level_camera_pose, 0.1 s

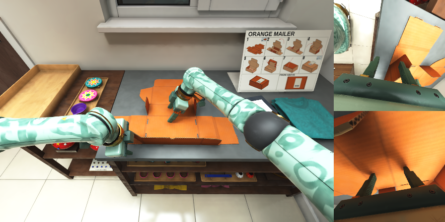R 17 512 448, -41 91 1, -1 0 -100, 75. L -137 481 269, 14 94 30, -4 -30 95, 54. Base. Head 2 48. Camera 1290, 0 74 67, 100 0 0
R504628362459591501499500400075 L466620317514594530496470595054 B500500500 E500500

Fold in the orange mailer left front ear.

R504630362459591501499500400076 L471619323514594531496469595054
